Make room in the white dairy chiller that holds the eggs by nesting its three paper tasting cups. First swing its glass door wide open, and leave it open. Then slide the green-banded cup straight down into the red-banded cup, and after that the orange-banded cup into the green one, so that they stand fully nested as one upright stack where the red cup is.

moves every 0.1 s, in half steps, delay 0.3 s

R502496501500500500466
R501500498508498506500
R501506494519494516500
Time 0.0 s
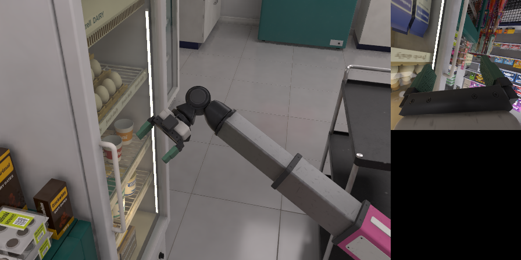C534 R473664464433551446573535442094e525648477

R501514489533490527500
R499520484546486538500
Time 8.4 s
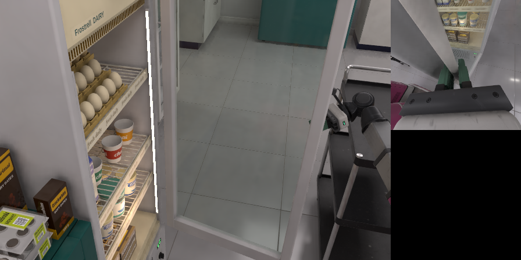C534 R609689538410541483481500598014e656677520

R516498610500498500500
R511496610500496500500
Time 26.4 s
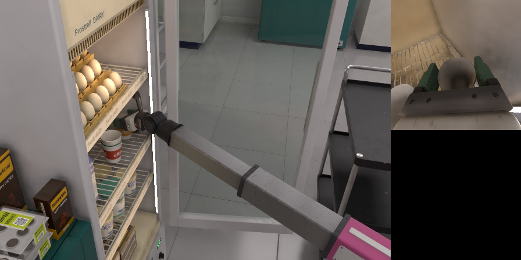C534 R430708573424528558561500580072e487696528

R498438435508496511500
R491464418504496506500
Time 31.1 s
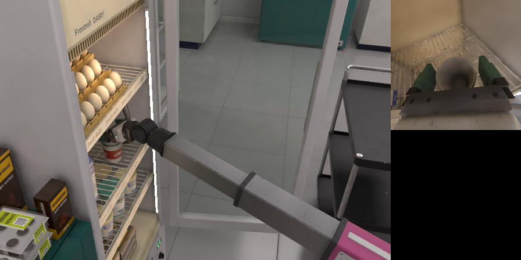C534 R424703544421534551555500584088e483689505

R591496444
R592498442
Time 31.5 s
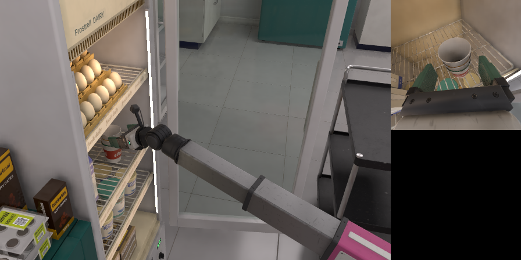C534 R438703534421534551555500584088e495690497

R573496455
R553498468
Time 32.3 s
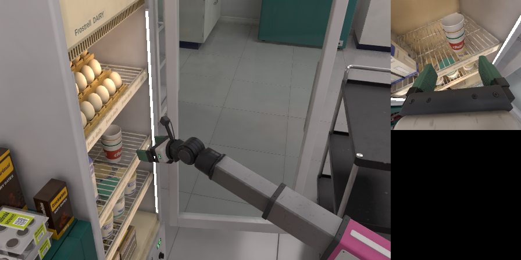C534 R463703518421534551555500584088e522691479

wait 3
R501498498
hold
hold
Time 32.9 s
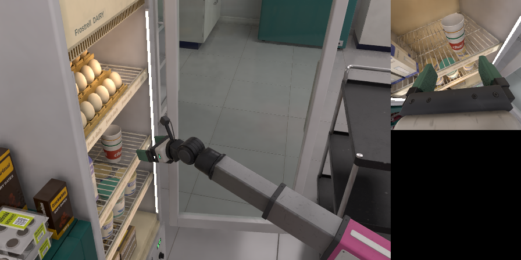C534 R463703518421534551555500584088e522691479

hold
hold
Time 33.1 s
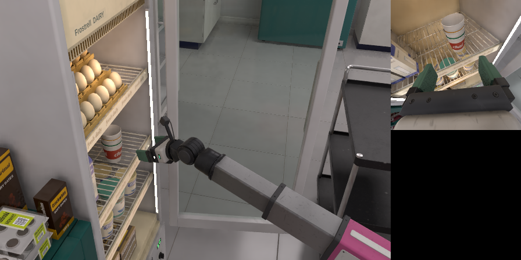C534 R463704518421534551555500584088e522691479

hold
hold
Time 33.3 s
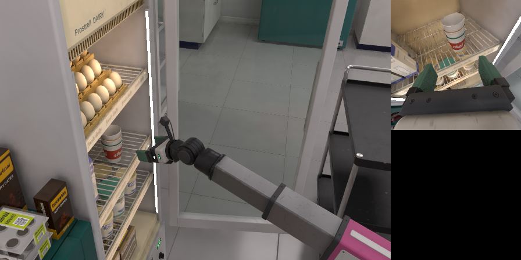C534 R463704518421534551555500584088e522691479

hold
hold
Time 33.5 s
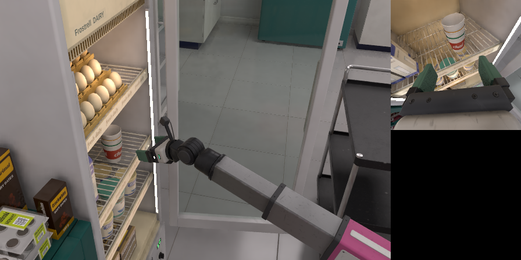C534 R463703518421534551555500584088e522691479

hold
hold
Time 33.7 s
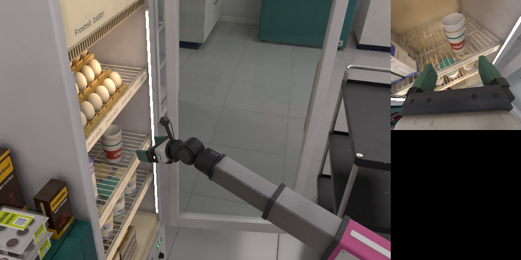C534 R463703518421534551555500584088e522691479

hold
hold
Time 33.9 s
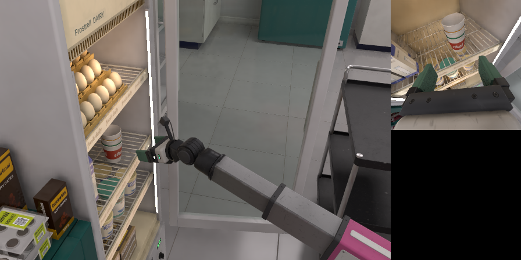C534 R463704518421534551555500584088e522691479

done
